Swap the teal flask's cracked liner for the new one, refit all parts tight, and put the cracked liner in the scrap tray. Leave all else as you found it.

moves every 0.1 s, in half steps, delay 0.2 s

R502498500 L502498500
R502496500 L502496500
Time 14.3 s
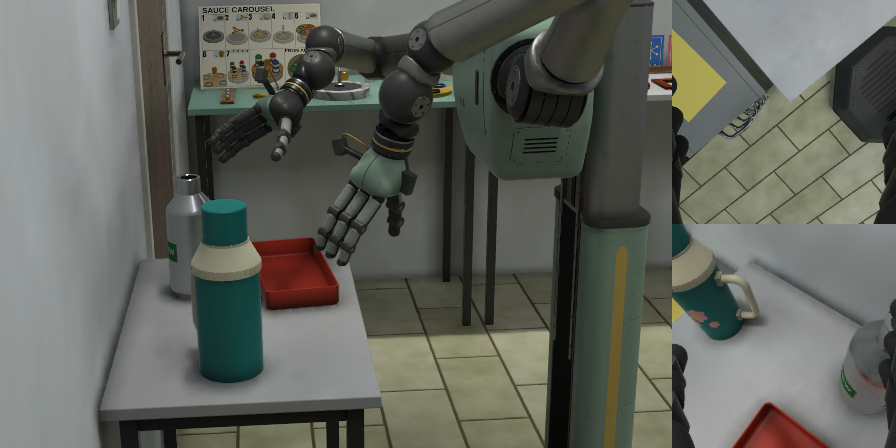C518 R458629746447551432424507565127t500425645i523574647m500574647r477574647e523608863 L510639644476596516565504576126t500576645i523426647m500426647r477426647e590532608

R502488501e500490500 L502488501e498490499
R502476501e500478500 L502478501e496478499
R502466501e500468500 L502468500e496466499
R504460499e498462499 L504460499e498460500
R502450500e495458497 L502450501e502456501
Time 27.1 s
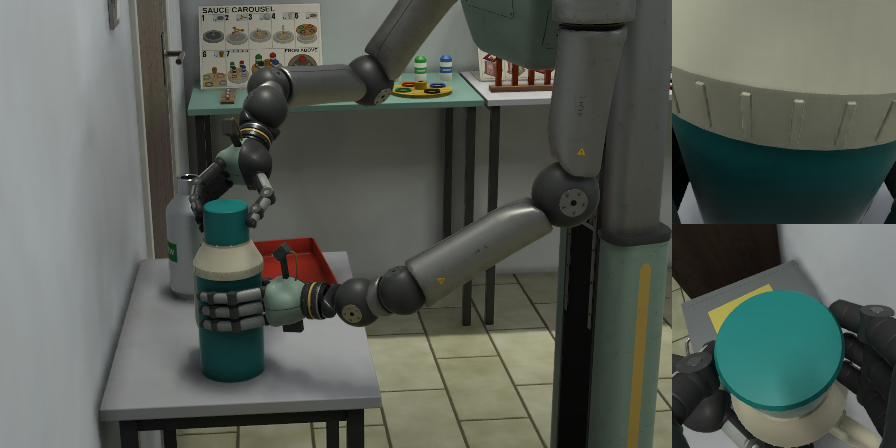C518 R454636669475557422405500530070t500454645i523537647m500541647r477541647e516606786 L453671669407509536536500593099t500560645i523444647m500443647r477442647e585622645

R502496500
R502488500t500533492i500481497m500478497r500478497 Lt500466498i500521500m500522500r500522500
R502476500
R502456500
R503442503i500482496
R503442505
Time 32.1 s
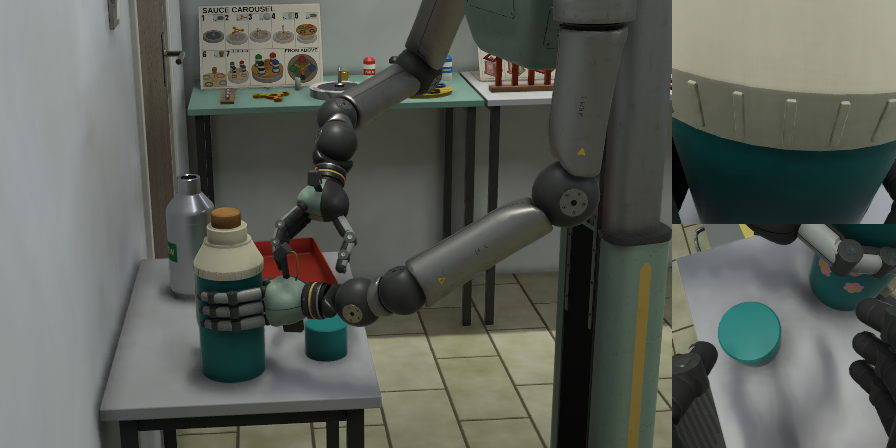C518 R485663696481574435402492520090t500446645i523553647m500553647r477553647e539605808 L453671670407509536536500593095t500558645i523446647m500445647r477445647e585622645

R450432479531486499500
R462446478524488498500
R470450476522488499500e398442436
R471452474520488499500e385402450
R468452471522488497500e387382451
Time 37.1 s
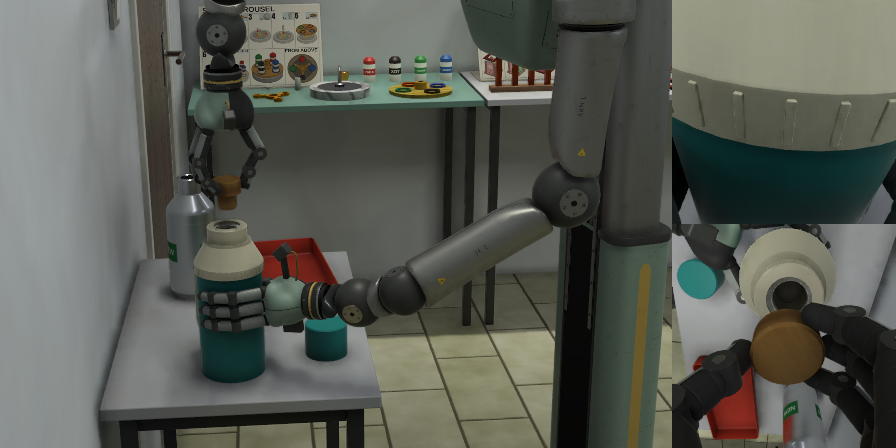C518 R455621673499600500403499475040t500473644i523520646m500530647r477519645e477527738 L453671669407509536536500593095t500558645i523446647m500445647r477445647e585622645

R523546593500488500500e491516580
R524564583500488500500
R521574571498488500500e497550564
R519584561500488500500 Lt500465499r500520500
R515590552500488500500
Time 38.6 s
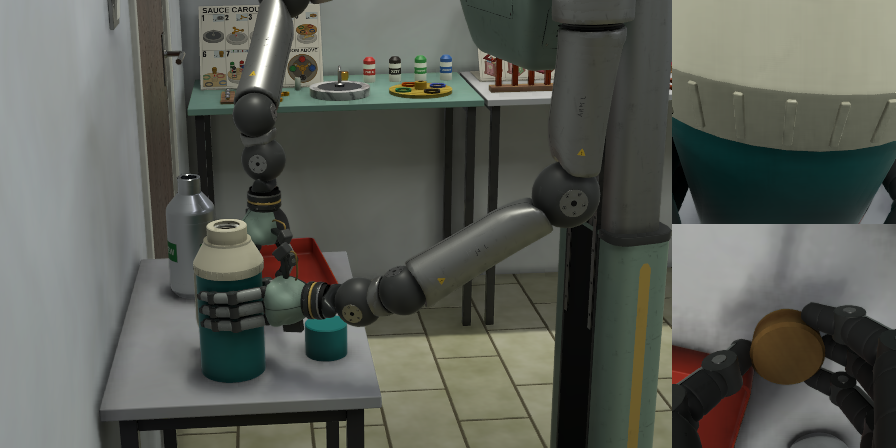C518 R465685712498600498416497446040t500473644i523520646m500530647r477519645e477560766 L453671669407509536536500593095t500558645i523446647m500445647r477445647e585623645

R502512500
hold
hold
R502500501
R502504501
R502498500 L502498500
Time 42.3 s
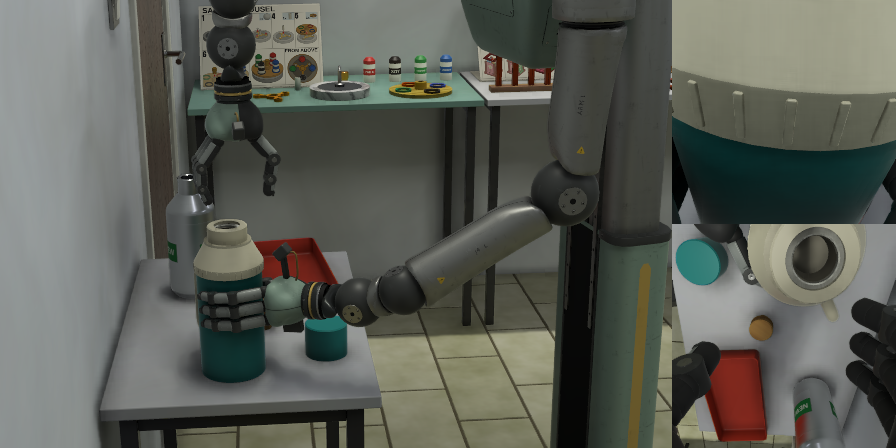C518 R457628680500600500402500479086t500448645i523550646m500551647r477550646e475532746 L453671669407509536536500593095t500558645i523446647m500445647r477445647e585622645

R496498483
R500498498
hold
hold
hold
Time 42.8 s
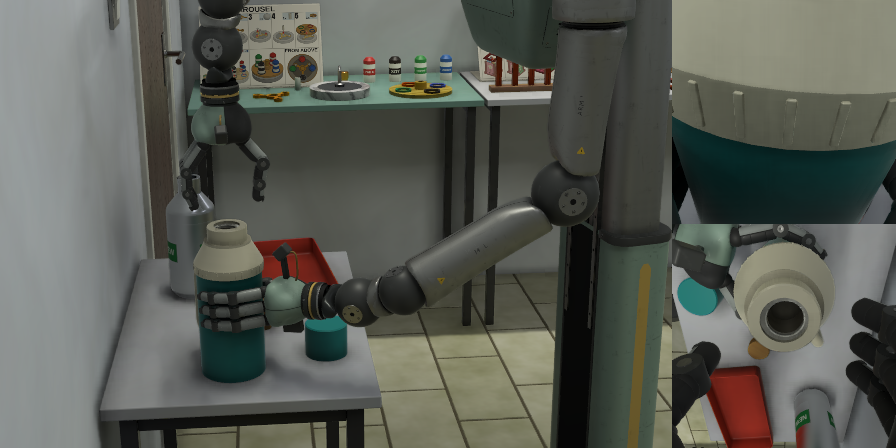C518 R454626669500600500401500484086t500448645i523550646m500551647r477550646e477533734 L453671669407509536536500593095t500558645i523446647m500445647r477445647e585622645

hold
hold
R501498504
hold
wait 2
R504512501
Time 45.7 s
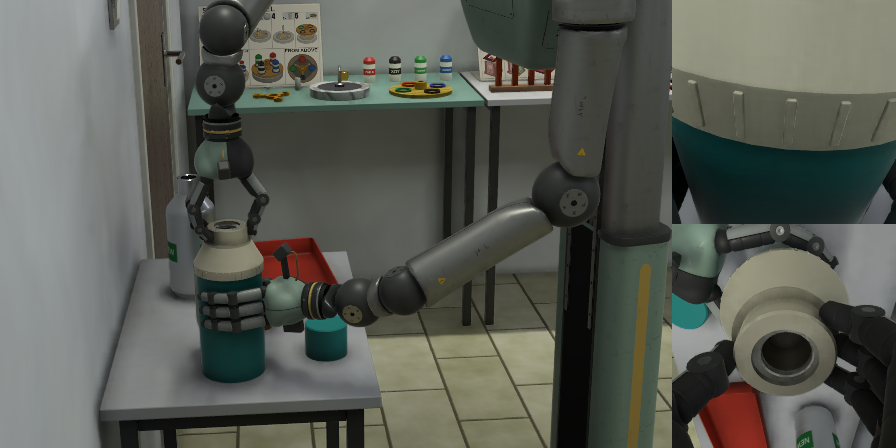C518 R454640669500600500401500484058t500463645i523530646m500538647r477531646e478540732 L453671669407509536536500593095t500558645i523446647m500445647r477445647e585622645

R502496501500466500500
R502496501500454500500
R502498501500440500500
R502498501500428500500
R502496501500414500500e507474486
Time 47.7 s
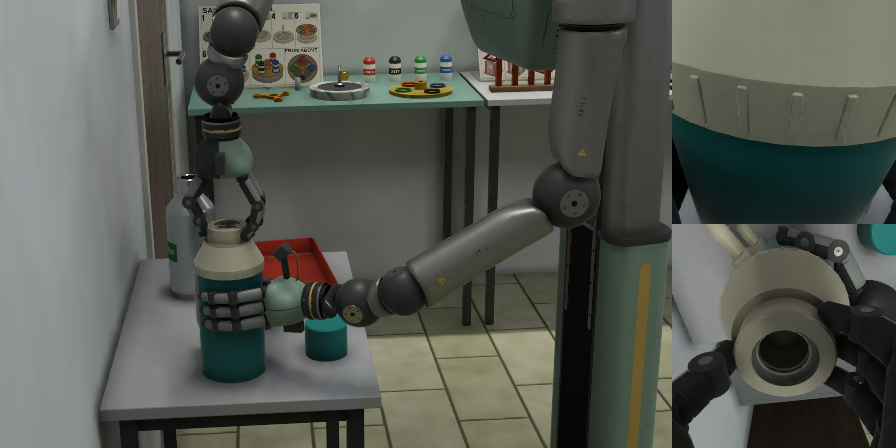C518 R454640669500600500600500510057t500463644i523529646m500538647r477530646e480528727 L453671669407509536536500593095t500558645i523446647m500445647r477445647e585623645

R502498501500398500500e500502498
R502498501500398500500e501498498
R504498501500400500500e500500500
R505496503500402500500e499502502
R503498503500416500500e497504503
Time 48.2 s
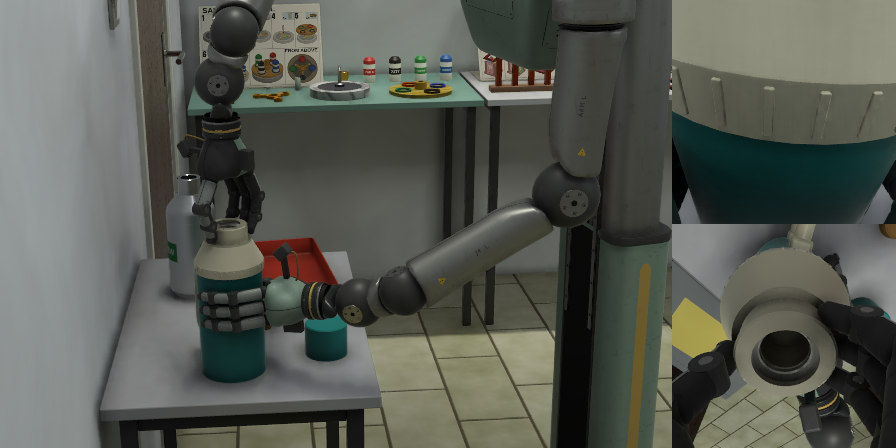C518 R454640668500600500550500587057t500463644i523529646m500538647r477530646e480528726 L453671669407509536536500593095t500558645i523446647m500445647r477445647e585622645

R501498504500438500500
R502498501500468500500
hold
hold
hold
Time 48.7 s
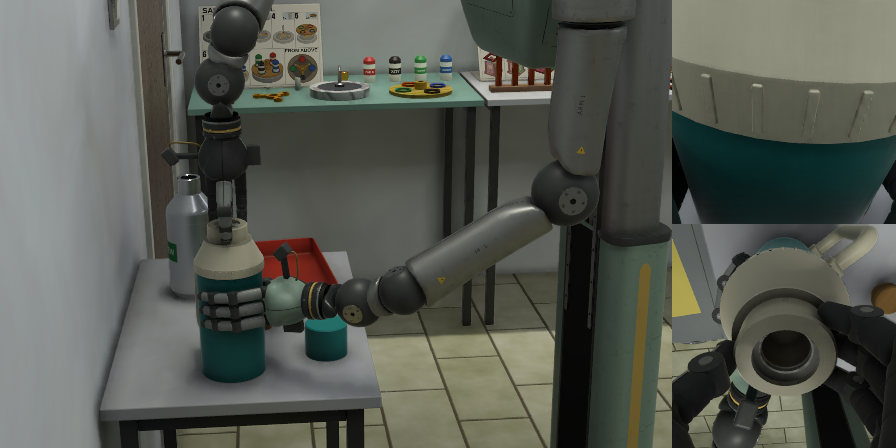C518 R454640668500600501495500600057t500463644i523529646m500538647r477530646e481528726 L453671669407509536536500593095t500558645i523446647m500445647r477445647e585622645

R503498503498500500500t500525493i500489498m500483497r500487497
R503496503t500509499i500496500m500494500r500496500
Rt500499500i500501500m500501500r500501500
hold
R502498501i500501500m500501500r500501500
R502500501500502500500t500500499i500501500m500501500r500501500
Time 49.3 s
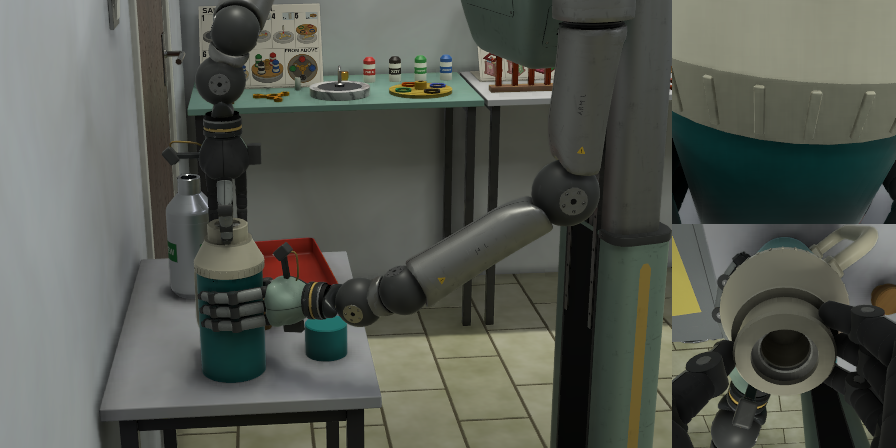C518 R454639669500600500495500600061t500461645i523531646m500539647r477532646e480527727 L453671669407509536536500593095t500558645i523446647m500445647r477445647e585622645

R502498501500510500500t500498500i500503500m500503500r500503500
R502498501500522500500t500494500i500510500m500506500r500509500
R500498502500542500500t500491500i500516500m500507500r500512500
R500498502500562500500t500494500i500513500m500505500r500509500
R503500503500584500500t500498500i500505500m500501500
R502498501500600500500
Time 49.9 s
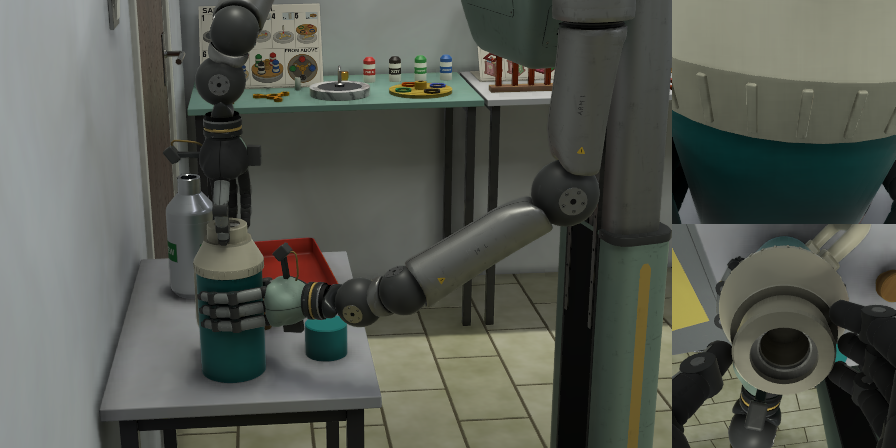C518 R454640668500600500513500599071t500456645i523540646m500545647r477539647e480529727 L453671669407509536536500593095t500558645i523446647m500445647r477445647e585622645

R500498502500606500500m500498499
R500498502500606500500
R502498501500608500500m500499500
R502498501500606500500
R502500501500606500500e502512501
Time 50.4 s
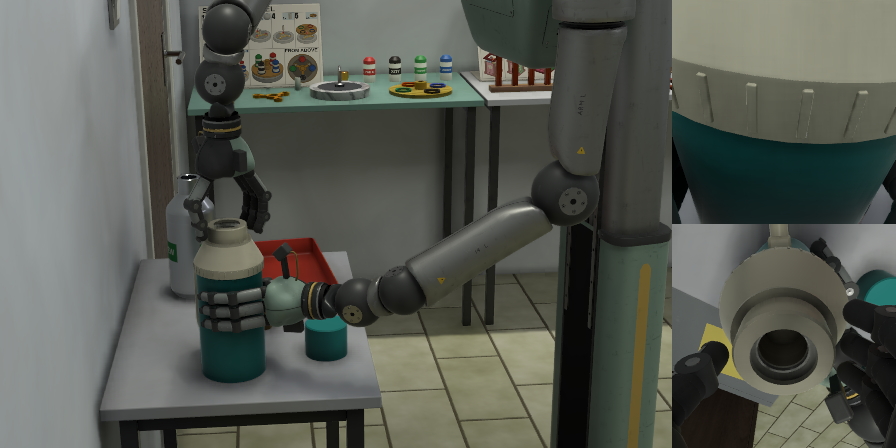C518 R454640669500600500586500551074t500454644i523545646m500544646r477544647e479537731 L453671669407509536536500593095t500558645i523446647m500445647r477445647e585622645

R502500501500608500500e501504496
R502496500500606500500e500500492
R502498501500608500500e501502494
R502498501500608500500e501506496
R502498501500606500500e503500497
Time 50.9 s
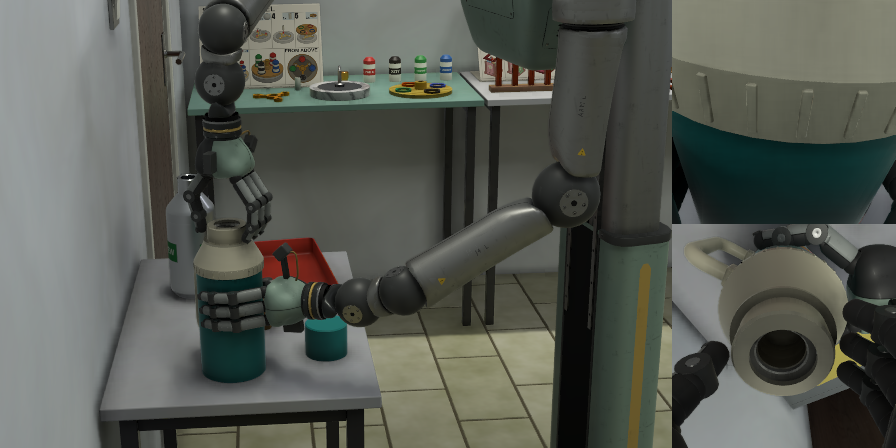C518 R454640669500600500589500454074t500454644i523545646m500545647r477544647e478540732 L453671669407509536536500593095t500558645i523446647m500445647r477445647e585623645

R502498501500606500500e501504496
R502498501500606500500e501502496
R503500503500606500500e501498496
R502496501498606500500e498500499
R502498501498608500500e500502502
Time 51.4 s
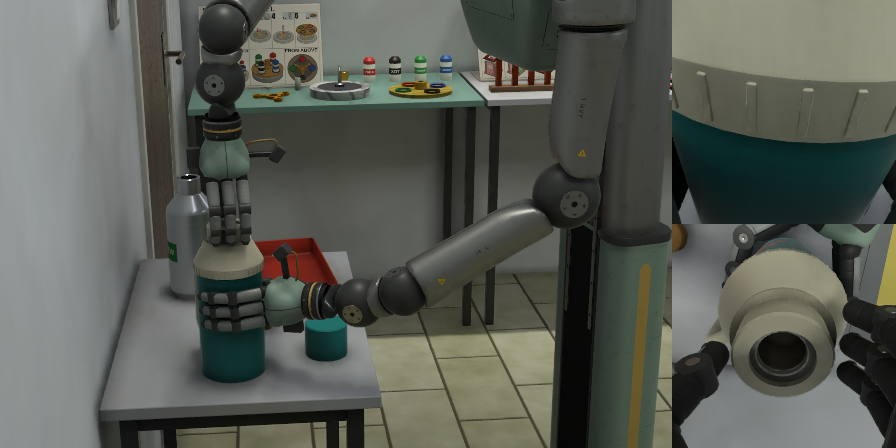C518 R454640669500600501508501400074t500454644i523545646m500545647r477544647e478541731 L453671669407509536536500593095t500558645i523446647m500445647r477445647e585623645

R502498501500608500500e504502499
R502498501500608500500e501508494
R504500501500604498500
R502498501498586500500
R501498504500562500500e502508501
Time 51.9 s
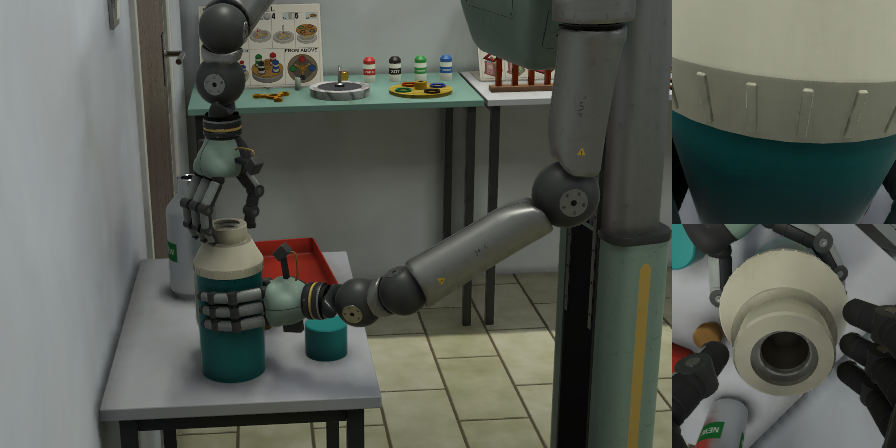C518 R454640669500600500420500440074t500454644i523545646m500545647r477544647e478541732 L453671669407509536536500593095t500558645i523446647m500445647r477445647e585623645

R502498501500532500500 Lt500464498i500519499m500520499
R502498500500510500500
hold
hold
Rt500502500i500498500m500498500r500498500
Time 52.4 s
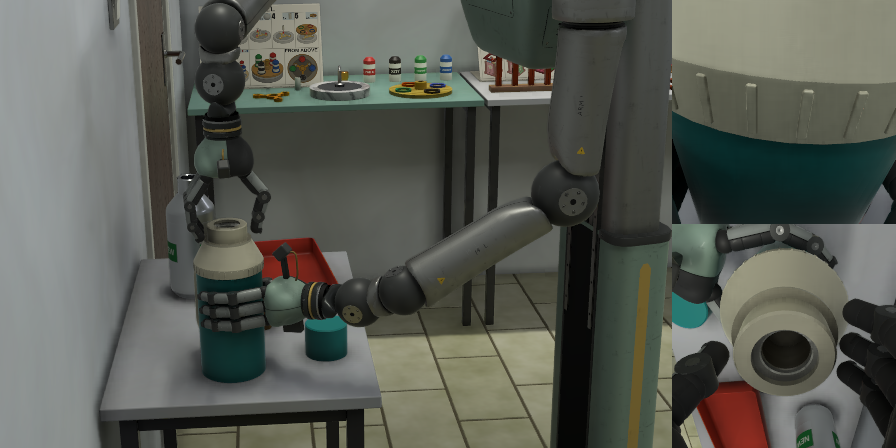C518 R454640669500600500401500485074t500454644i523545646m500545647r477544647e478544732 L453671669407509536536500593095t500557645i523446646m500445646r477444647e585622645

Rt500506500i500495500m500495500r500495500
Rt500509500i500491500m500492500r500491500
Rt500511500i500489500m500490500r500489500
Rt500512500i500489500m500489500r500489500
Rt500499500i500489500m500501500r500489500
Rt500505500i500499500m500496500r500499500
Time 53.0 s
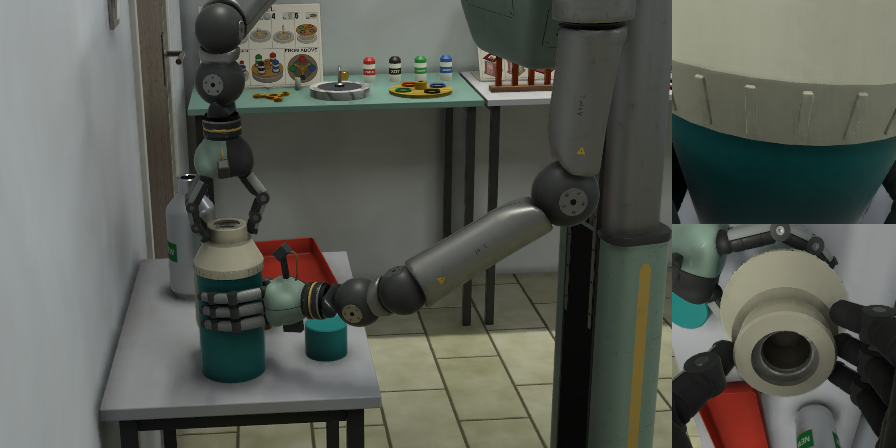C518 R454640669500600500401500485060t500461645i523535647m500539647r477534647e478544732 L453671669407509536536500593095t500557645i523446646m500445646r477444647e585622645

Rt500519496i500496498m500489498r500494498
Rt500532491i500490497m500483497r500489497
Rt500533489i500487497m500481496r500486496
R500498502500496500500t500534489i500485497m500478496r500484496
R500498502500474500500t500533489r500483496
R500496502500446502500
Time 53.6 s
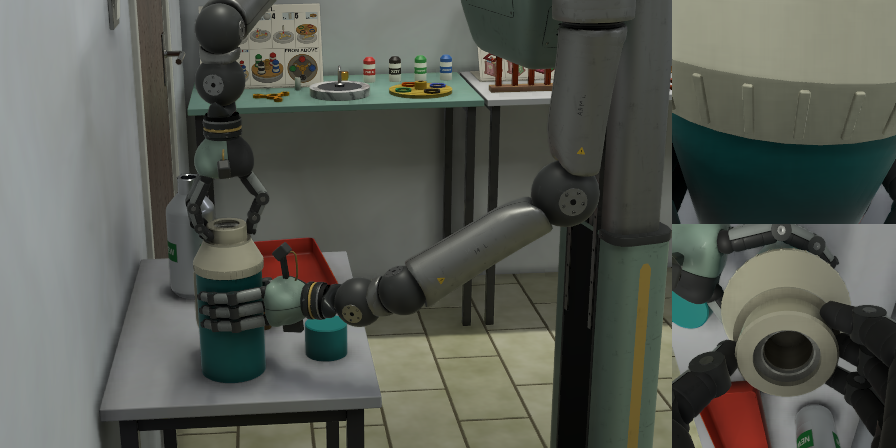C518 R454640669500600500401500484058t500464644i523531646m500539647r477531646e478544732 L453671669407509536536500593095t500557645i523446646m500445646r477444647e585622645

R502496501500422500500r500484496
R502498501500408500500
R502496501500402500500
R502496501500400500500e503472487
R502498501500400500500
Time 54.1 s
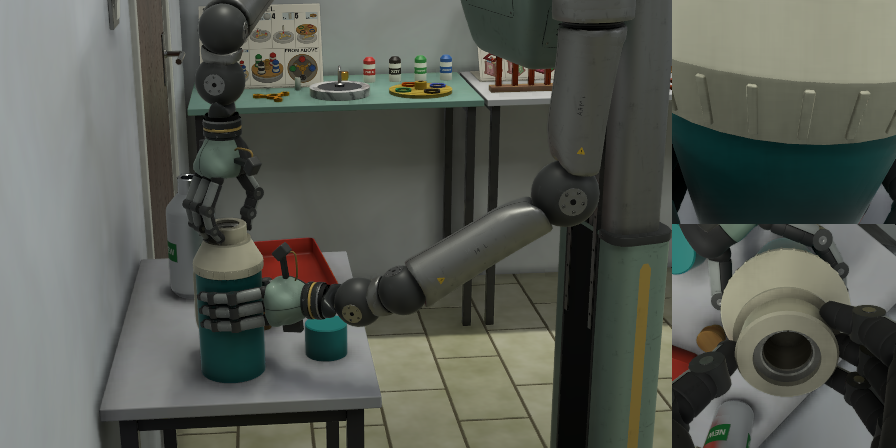C518 R454640669500600500430500428058t500464644i523531646m500539647r477531646e478540732 L453671669407509536536500593095t500557645i523445646m500445646r477444647e585622645

R502498501500400500500
R502498500500398500500e506470482
R502498500500400500500
R502498501500400500500 Lt500466499i500521500m500522500r500521500
R502498501500402500500
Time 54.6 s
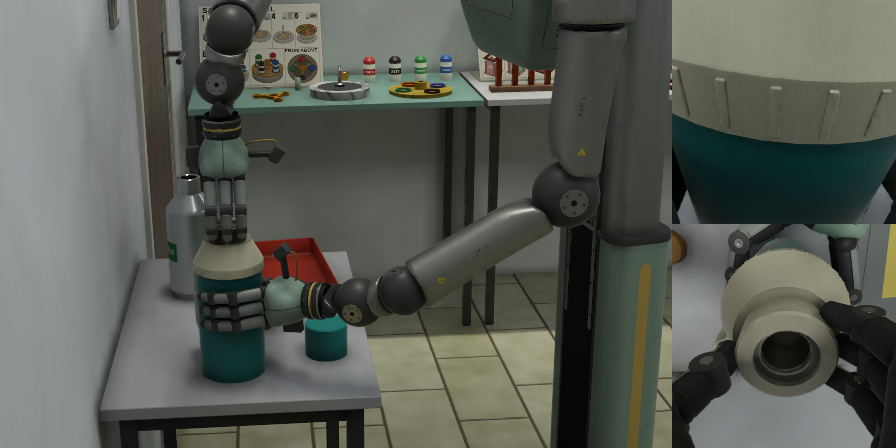C518 R454639669500600500518500402058t500464644i523531646m500539647r477531646e479533729 L453671669407509536536500593095t500557645i523445646m500445646r477444646e585622645

R504498501500400500500e502492493
R504498501500400500500e498502500
R502498501500400500500e500502498
R502498501500400500500e501498498
R504498501500402500500e501498498
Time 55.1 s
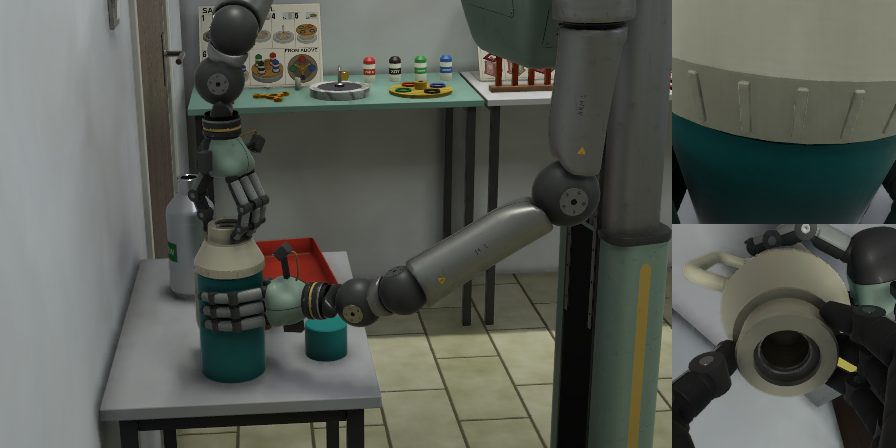C518 R454639669500600500590500457058t500464644i523531646m500539647r477531646e480528727 L453671669407509536536500593095t500557645i523445646m500445646r477444646e585622645

R504498501500400500500e500502500
R504498501500400500500e500506498
R503498503500400500500e500502498
R503498503500400500500e499502502
R503498503500402500500e499506502
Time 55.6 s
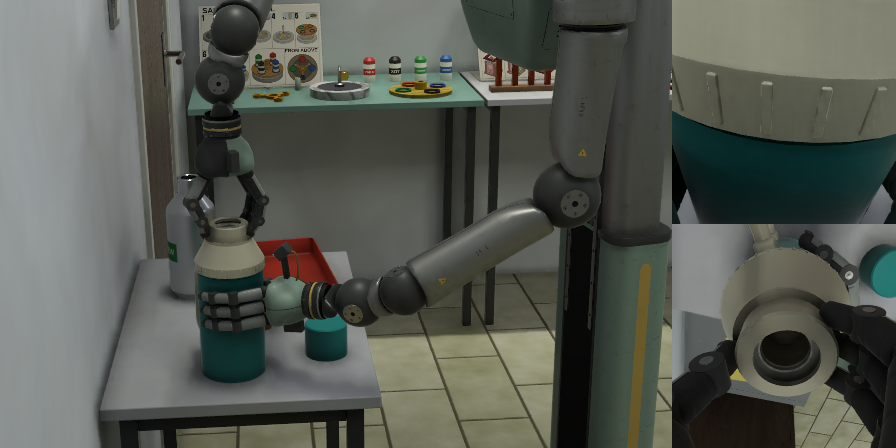C518 R454639668500600500588500547058t500464644i523531646m500539647r477531646e480528727 L453671669407509536536500593095t500557645i523446646m500445646r477444646e585623645

R505498503500400500500e499504502
R503498503500404500500e500498500
R503498503500420500500e499504502
R503498503500438500500
R501498504500468500500
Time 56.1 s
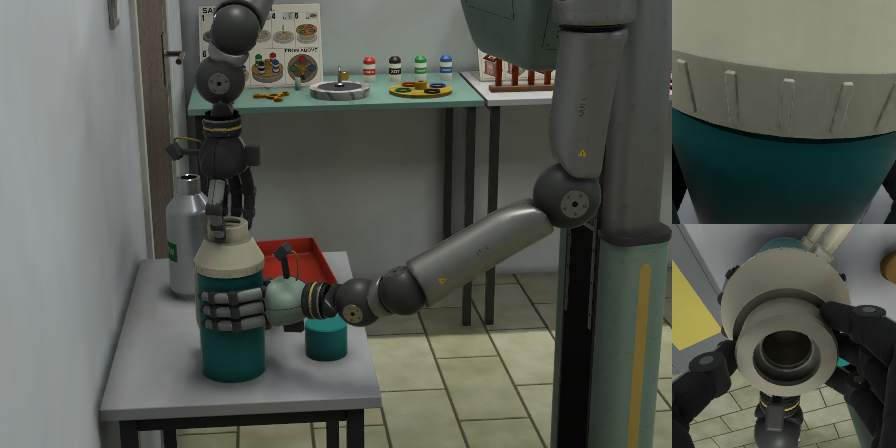C518 R454639668500600500516500599058t500464644i523531646m500539647r477531646e480528727 L453671669407509536536501593095t500557645i523446646m500445646r477444646e585623645

R503498503500490500500
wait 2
Rt500525493i500489498m500483497r500488497
R503496503t500509499i500496500m500494500r500496500
Rt500499500i500501500m500501500r500501500
R503498503
Ri500501500m500501500r500501500
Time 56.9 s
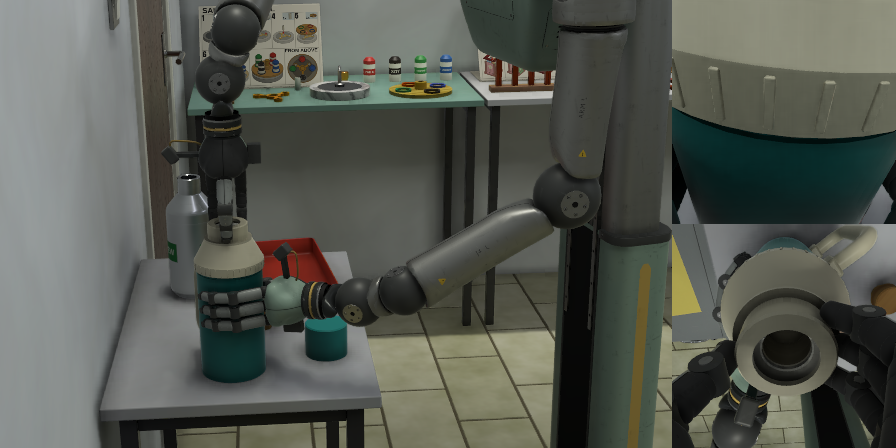C518 R454639668500600500495500600060t500462645i523531646m500539647r477532647e481527726 L453671669407509536536500593095t500557645i523446646m500445646r477444646e585623645

R503498503500502500500t500501500i500501500m500501500r500501500
R503498503500510500500t500498500i500503500m500503500r500503500
R501500504500522500500t500494500i500510500m500506500r500509500
R501500504500542500500t500491500i500512500m500507500r500511500
R500498502500562500500t500492500r500509500
R500496500500580500500t500497500m500501499
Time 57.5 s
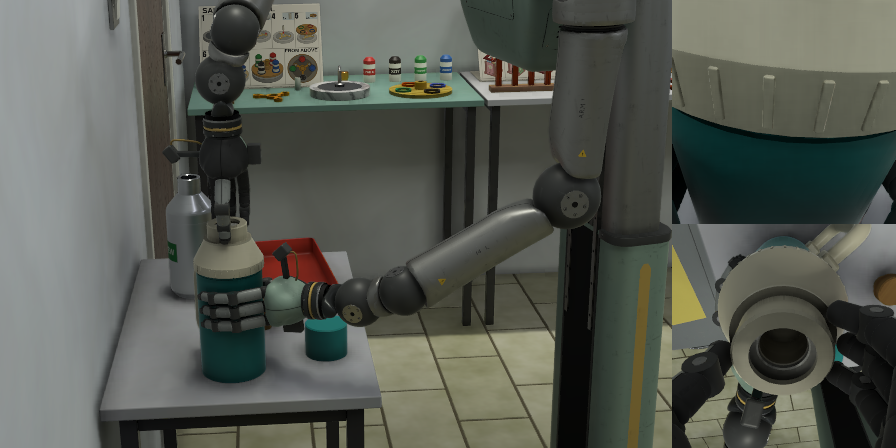C518 R454639669500600500507500600069t500457645i523538646m500544647r477537647e480528727 L453671669407509536536500593095t500557645i523446646m500445646r477444646e585623645

R502498500500592500500
R502498501500596500500t500501500m500498500
R502498501500598500500m500498500
R502498501500596500500t500501500
R502498501500596500500
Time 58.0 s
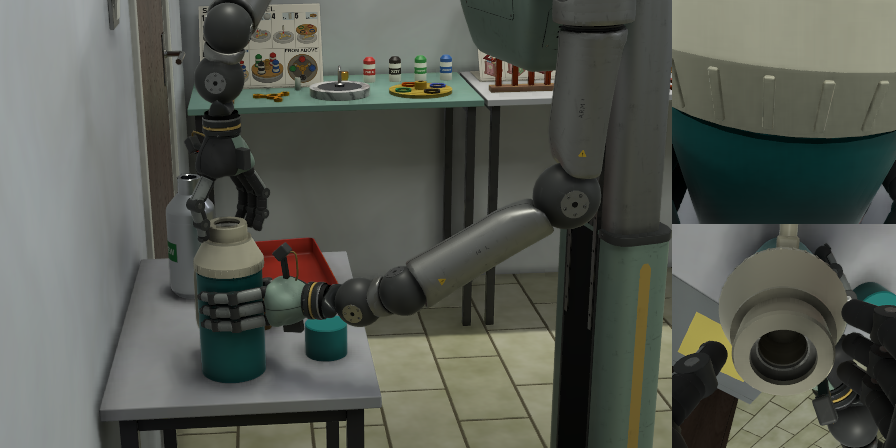C518 R454639669500600500577500564076t500453645i523544646m500546647r477544647e479535730 L453671669407509536536500593095t500557645i523446646m500445646r477444646e585623645

R502498501500598500500e500514500
R502500501500598500500
R502498501500596500500e501502498
R503500503500596500500
R502498500500596500500e503498495
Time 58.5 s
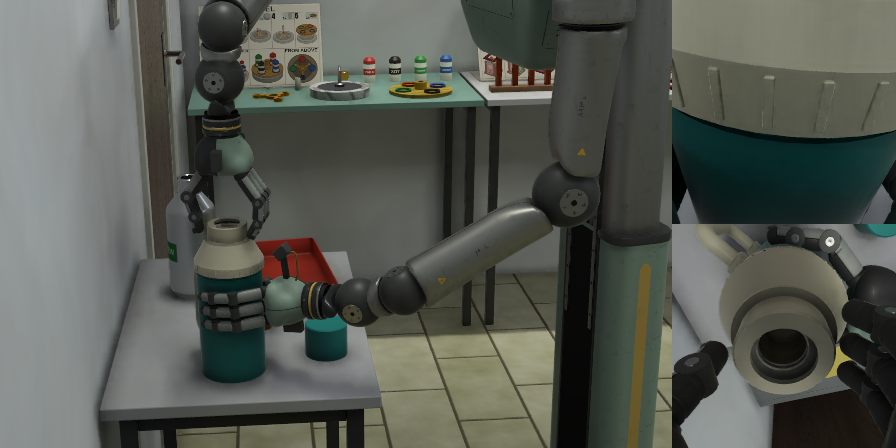C518 R454639669500600500597500477074t500453645i523544646m500545646r477544647e478540732 L453671669407509536536500593095t500557645i523446646m500445646r477444646e585622645

R502500501500598500500e503496495
R502496501500596500500e501498496
R503498503500598500500e501498498
R502498501500598500500
R502498501500596500500e501504494
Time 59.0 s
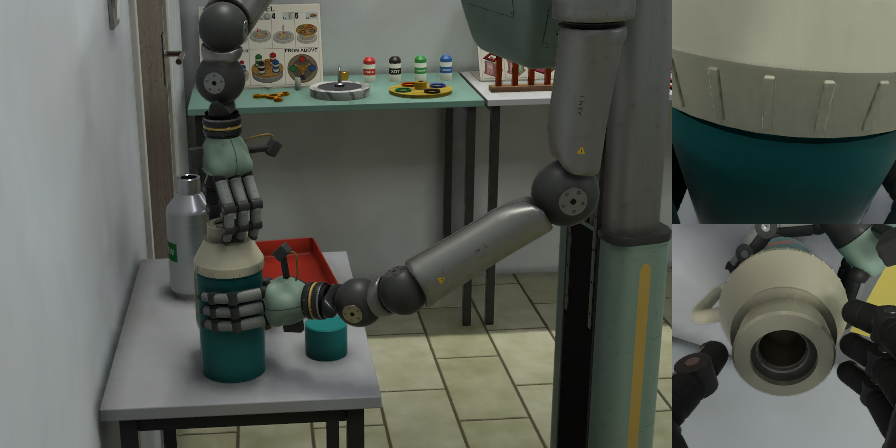C518 R454639669500600500541500409074t500453645i523544646m500545646r477544647e478540732 L453671669407509536536500593095t500557645i523446646m500445646r477444646e585622645

R502498501500596498500e501502496
R502498501500594500500e501500494
R503500503500580500500
R502498501500560500500e504500499
R500498502500534500500
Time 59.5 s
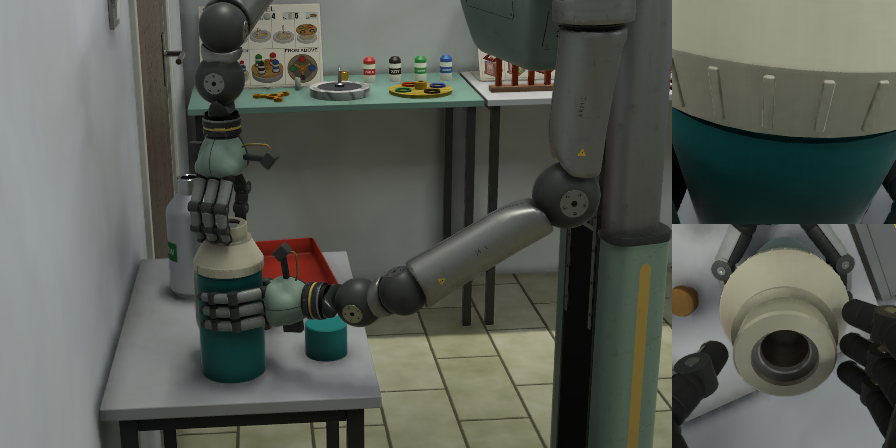C518 R454639669500600500455500411074t500453645i523544646m500545646r477544647e478540732 L453671669407509536536500593095t500557645i523446646m500445646r477444646e585623645

hold
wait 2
Rt500502500i500498500m500498500r500498500
Rt500505500i500494500m500495500r500495500
Rt500509500i500491500m500491500r500491500
Rt500511500i500489500m500489500r500489500
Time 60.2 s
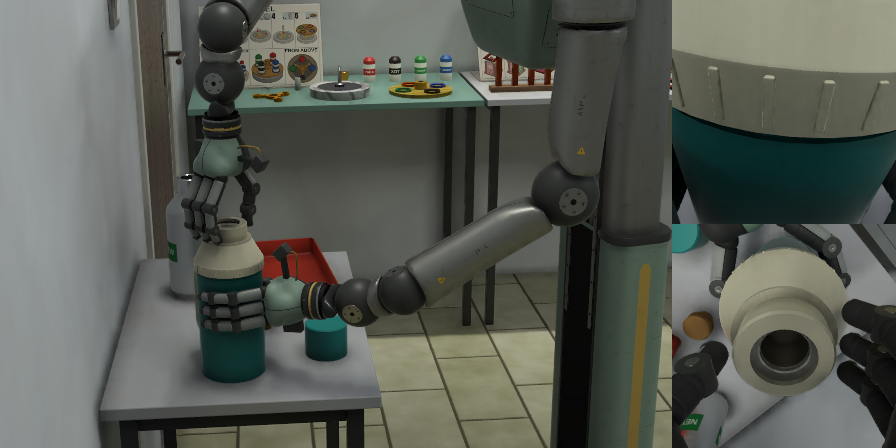C518 R454639669500600500437500423074t500453645i523544646m500544646r477544647e478540732 L453671669407509536536500593095t500557645i523446646m500445646r477444646e585622645

Rt500512500i500489500m500489500r500489500
Rt500499500i500488500m500501500r500489500
Rt500506499i500499500m500496500r500499500
Rt500519496i500496499m500489498r500496499
Rt500532491i500490497m500482497r500490497
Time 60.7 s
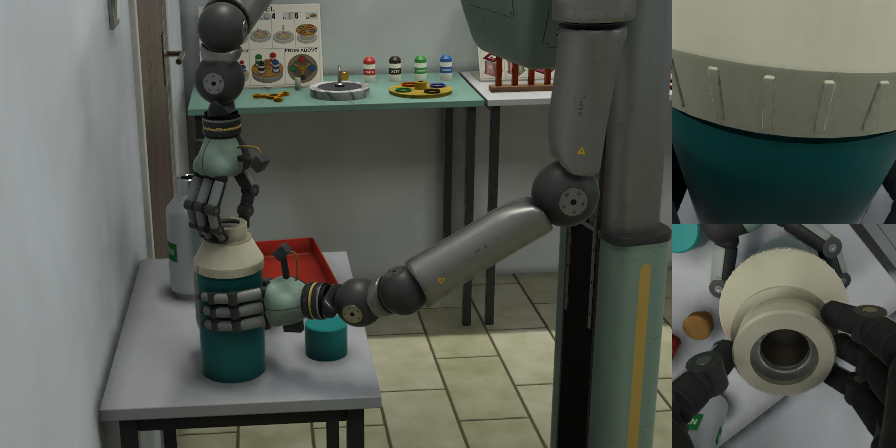C518 R454639669500600500437500422060t500461645i523531647m500538647r477530647e478540732 L453671669407509536536500593095t500557645i523446646m500445646r477444646e585622645

Rt500533489i500487496m500481496r500487496
R502498501500496500500t500534489i500484496m500477495r500485496
R502496501500474500500r500485496
R502496501500446500500
R502496501500422500500e503476489
R504496499500406500500
R504496499500402500500
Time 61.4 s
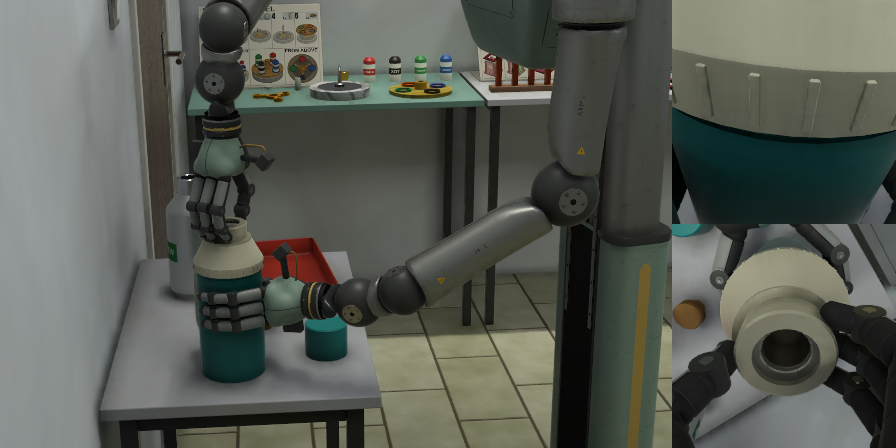C518 R454639669500600500454500411057t500464644i523531646m500538647r477530646e478539732 L453671669407509536536500593095t500557645i523446646m500445646r477444646e585622645

R502496501500400500500
R502496501500398500500e506470484
R502496501500398500500
R504496501500400500500
R504496501500400500500e505488488
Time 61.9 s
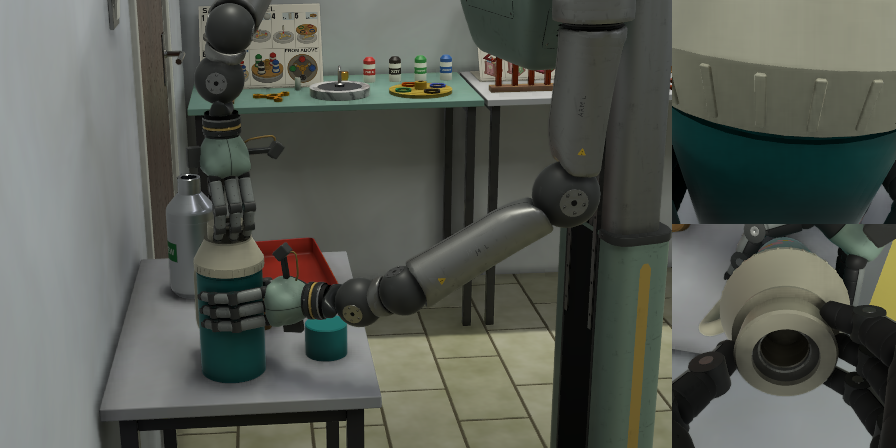C518 R454639669500600500543500410057t500464644i523531646m500538647r477530646e479531729 L453671669407509536536500593095t500557645i523446646m500445646r477444646e585622645

R502496501500400500500e501496498
R502496501500400500500e500502500
R503496503500400500500e499502502
R503496503500400500500e499500502
R502496501500400500500e501500496
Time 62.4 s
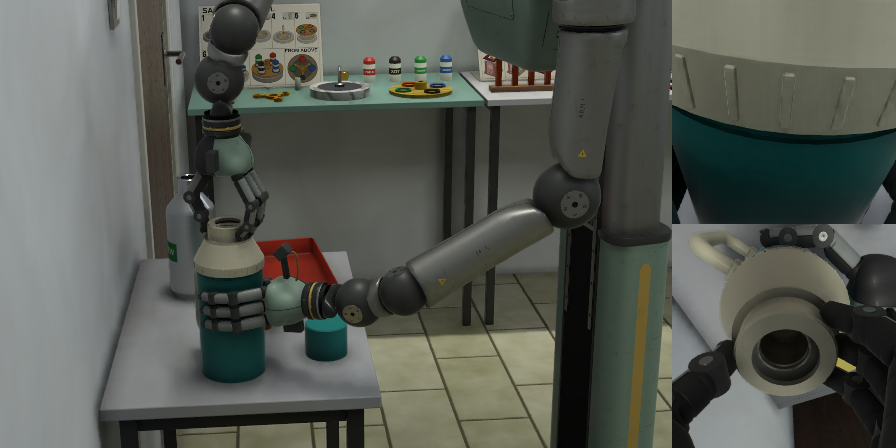C518 R454639668500600500598500483057t500464644i523531646m500538647r477530646e480528727 L453671669407509536536500593095t500557645i523446646m500445646r477444646e585623645

R502496501500402500500e502496493
R503496503500400500500e500498500
R503494503500400500500e500502500
R503494503500398500500e500502500
R503494503500402500500e500498500
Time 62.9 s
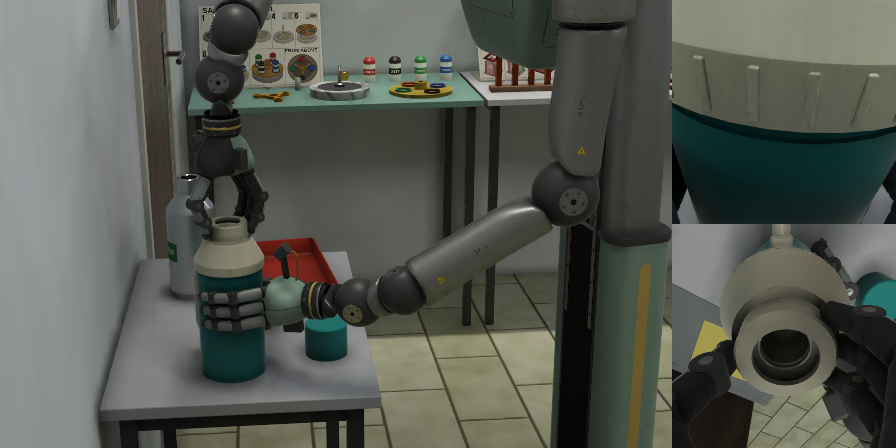C518 R454639668500600500572500569057t500464644i523531646m500538647r477530646e480527727 L453671669407509536536500593095t500557645i523446646m500445646r477444646e585622645

R503494503500420500500e499502502
R503496503500440500500
R502496501500466500500
R500494502
R502494501
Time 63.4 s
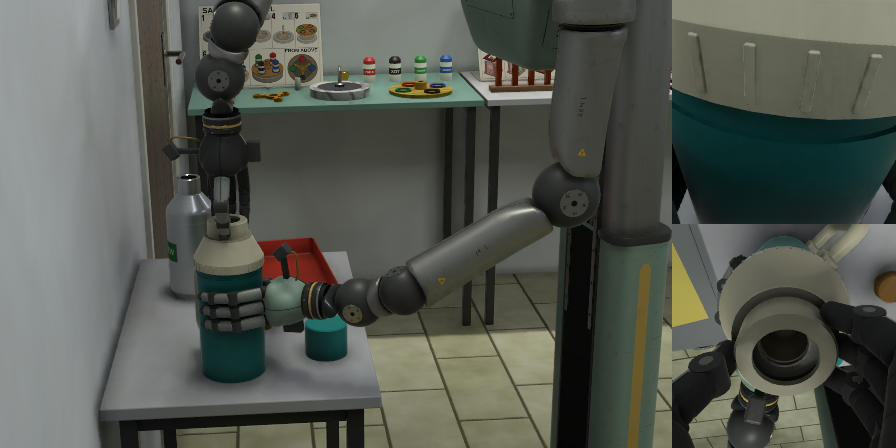C518 R454638669500600500500500600057t500464644i523531646m500538647r477530646e480527727 L453671669407509536536500593095t500557645i523446646m500445646r477444646e585623645

hold
hold
hold
R500482502 Lt500483501i500510501m500511501r500510501
R502462501 Lt500501500i500500501m500500501r500500501
R503438503 Li500499500m500499500r500499500
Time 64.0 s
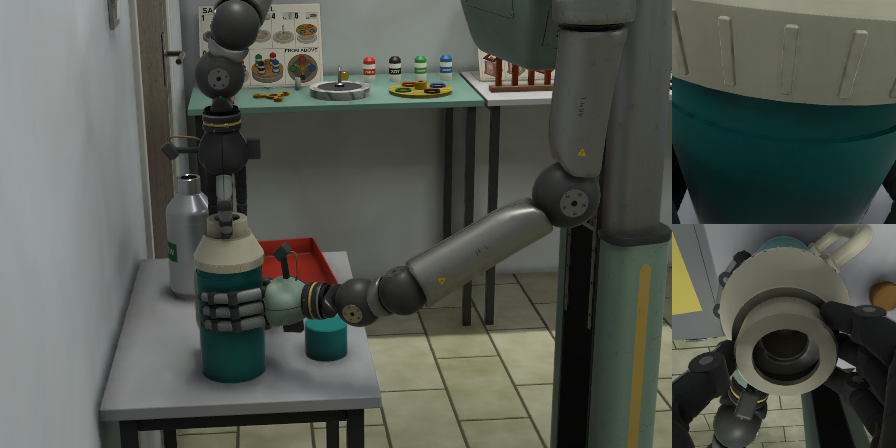C518 R454637669500600500495500600057t500464644i523531646m500538647r477530646e481526727 L453671669407509536536500593095t500557645i523446646m500445646r477444646e585623645

R503426503
R508430508 Lt500499501i500500499m500500499r500499500
R515444519500504500500 Lt500500501i500499500m500499500
R522456548500508500500 Lt500504500i500495500m500495500r500496500
R527470578500508500500 Lt500508500i500490501m500491501r500493501
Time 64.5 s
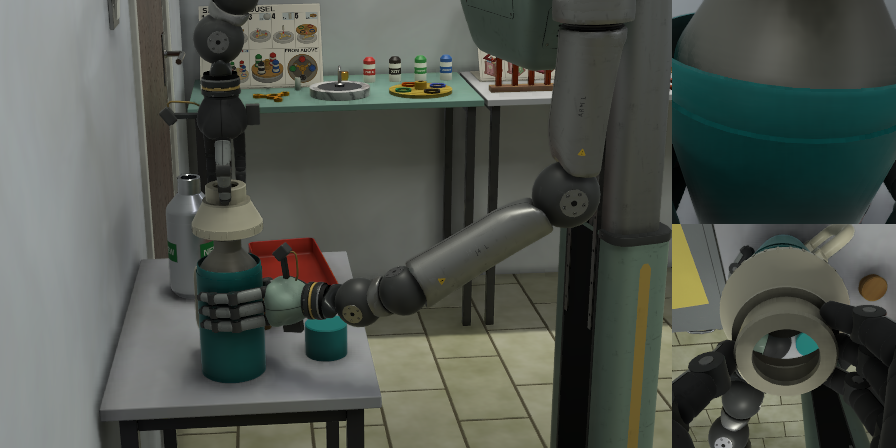C518 R455622669500600500495500600057t500464644i523531646m500538647r477530646e481515731 L453671669407509536536500593100t500560645i523443646m500443646r477442646e585623645

R519492596500510500500 Lt500512499i500490500m500490500r500491500
R504516600500510500500 Lt500511499i500491500m500491500r500491500
R490536595500510500500 Lt500506500
R478550586501510498500 Lt500502500
R470562571501510498500
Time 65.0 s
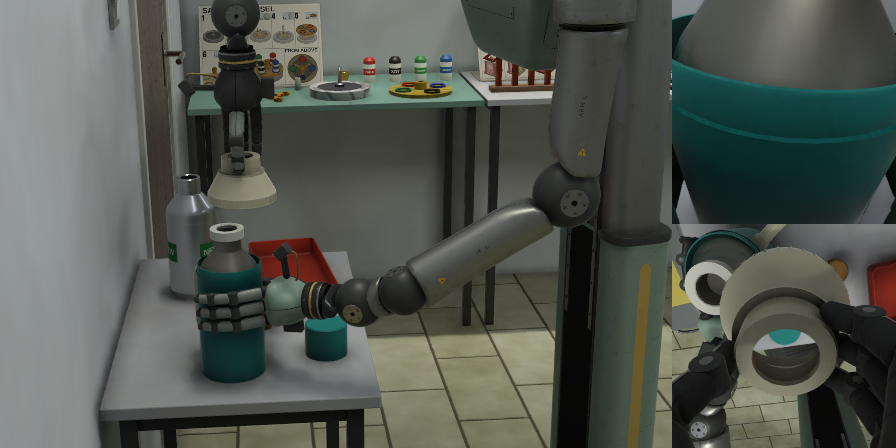C518 R459618689499600500504500600057t500464644i523531646m500538647r477530646e478510751 L453671669407509536536500593123t500571644i523432646m500431646r477431647e585623645

R464572562500512500500 L502496500
R463580550500512502500e488566526 L502482500
R463582542500510502500e489574515 L502466501
R465588533500510500500e492576502 L504454501
R467590525500510500500e495584497 L504448499
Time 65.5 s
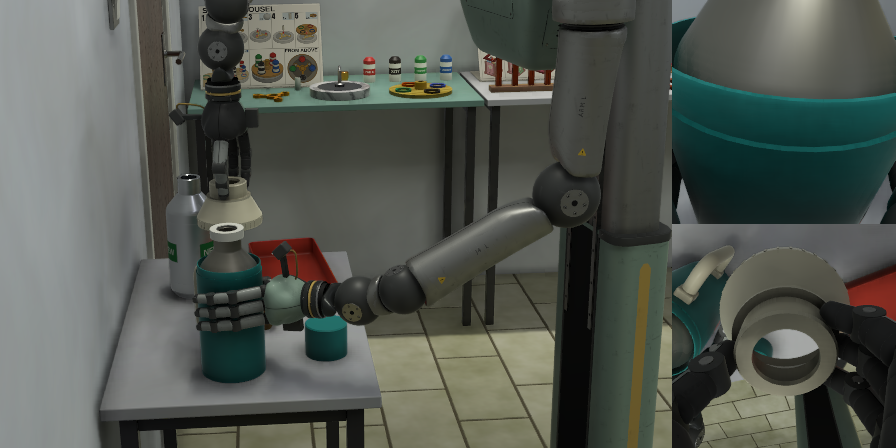C518 R451636708500600500514500599057t500464644i523531646m500538647r477530646e475522764 L453670669407509536536500593126t500573644i523429646m500428646r477428647e586623645

R472596519500512502500 L501450498e515500503
R474594512500512502500 L502462500
R477596506499510502500 L502476500
R486598503499510502500
R494584499e513578468
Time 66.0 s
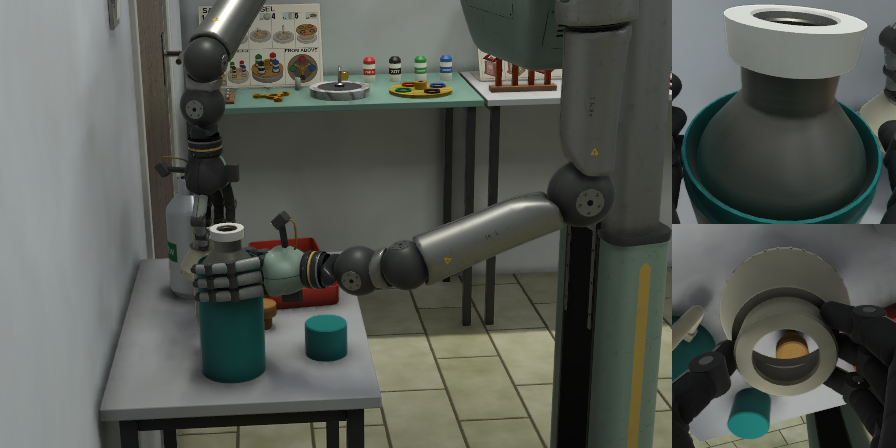C518 R441661715501600501524499597057t500464644i523531646m500538647r477530646e474542762 L453658670407509536536500593126t500573644i523429646m500428646r477428647e591623646

R500570498500504502500e519572475
R502548500e516554482
R502528500
R502512500
hold
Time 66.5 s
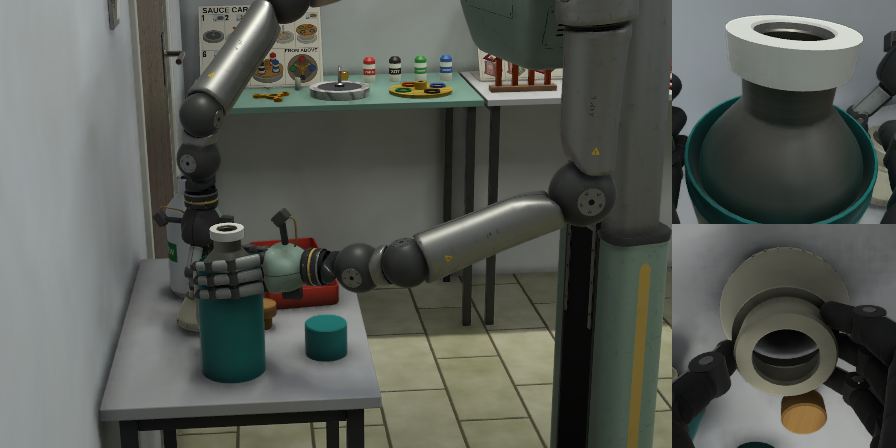C518 R439683716500600501529499596057t500464644i523531646m500538647r477530646e478561755 L453657669407509536536500593126t500573644i523429646m500428646r477428647e592623646

hold
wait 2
L500500502
L501500504
hold
hold
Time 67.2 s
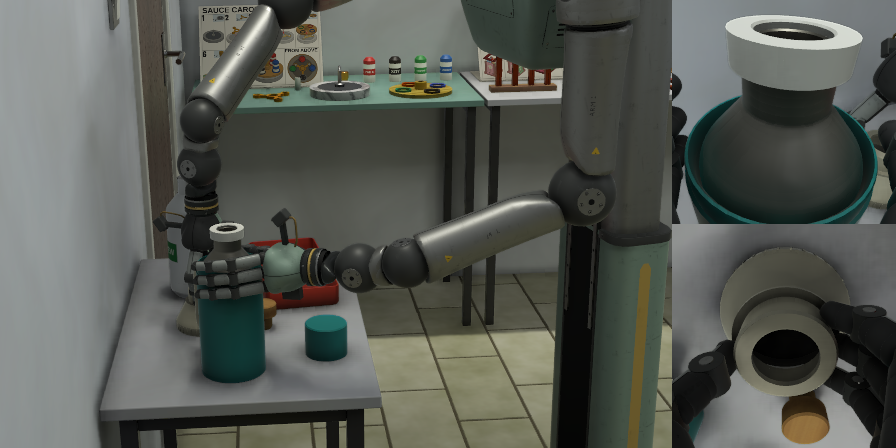C518 R438685716500600501529499596057t500464644i523531646m500538647r477530646e478563754 L453657669407509536536500593126t500573644i523429646m500428646r477428647e591622646

hold
Rt500517497i500492499m500488499r500493499 Lt500495500i500505500m500505500r500504500
R504498499t500500499i500499500m500499500r500499500 Lt500491500i500508500m500509500r500507500
Rt500499500i500501500m500501500r500501500 Lt500489500i500510500m500511500r500510500
Lt500489500i500510500m500510500r500510500
R502498501t500501500i500501500m500501500r500501500 Li500511500m500510500r500510500
Rt500501500i500501500m500501500r500501500 Lt500494500i500511500m500511500r500511500
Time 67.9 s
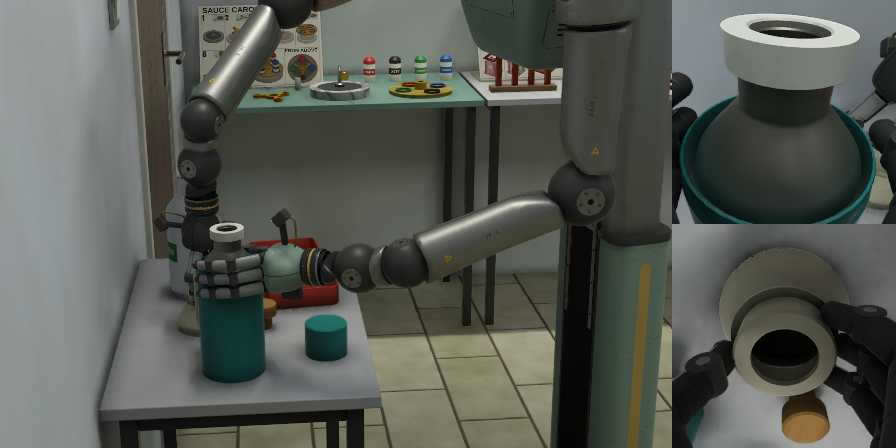C518 R438685715500600501529499596061t500461644i523532646m500539647r477531646e478563754 L453657670407509536536500593111t500565645i523437646m500437646r477436647e591623647

R502496501t500496500i500506500m500505500r500506500 Lt500494500i500511500m500502500r500499500
R502492500t500491500i500513500m500509500r500514500 Lt500498500i500511500r500496500
R502478500t500488500i500515500m500510500r500518500 Lt500506500i500511500
R502462500t500491500r500512500 Lt500506500i500512500
R502438500500506500500t500495500m500503500 Li500512500
